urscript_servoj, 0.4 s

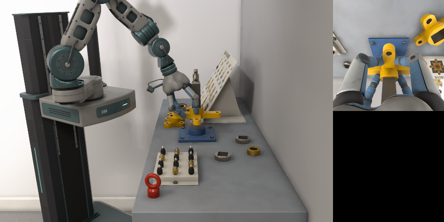R joints 58 -118 23 121 10 16 -23, 412 194 104, 32 21 -92, 16 95 27, 56, tips 0 -27 156, 30 0 157, 0 48 157, -44 0 157. Torso joints 573. Base. Camera 1111 -841 482, -59 76 -29, 80 60 -4
servoj([1.0158, -2.0558, 0.3927, 2.1079, 0.1796, 0.2797, -0.4022])
rq_move(166)
set_thumb([0.000, -0.027, 0.156])
set_index([0.030, 0.000, 0.157])
set_middle([0.000, 0.048, 0.157])
set_ring([-0.044, 0.000, 0.157])
set_torso([0.573])
set_base([0.000, 0.000, 0.0000])

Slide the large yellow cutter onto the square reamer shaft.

servoj([1.0388, -2.0796, 0.4306, 2.1182, 0.1817, 0.2168, -0.3940])
rq_move(190)
set_thumb([0.000, 0.006, 0.135])
set_index([-0.021, 0.000, 0.118])
set_middle([0.000, -0.009, 0.126])
set_ring([0.010, 0.000, 0.126])
set_torso([0.574])
set_base([0.000, 0.000, 0.0004])
